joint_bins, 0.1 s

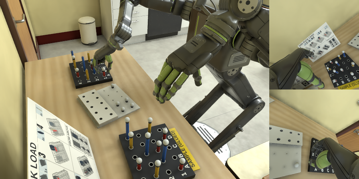R joints 103 38 -112 105 -122 72 -86, 541 -171 103, -1 0 -100, 95 -30 -1, 26, tips 15 26 125, 24 67 125, 6 68 125, -10 40 65, -22 39 60. L joints 104 67 -64 97 -98 96 -152, 477 370 359, 0 0 -100, -100 0 0, 96, tips 15 12 123, 21 -106 124, 4 -106 125, -13 -107 122, -28 -104 102. Torso joints 372. Base. Camera 736 717 678, -30 -73 -61, -93 38 0

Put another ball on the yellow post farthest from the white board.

123 124 126 132 121 130 138 70 128 128 128 128 128 128 128 128 128 128 128 128 128 128 128 128 128 128 128 128 128 128 255 128 128 128 128 128 128 128 128 128 128 128 128 128 128 128 128 128 128 128
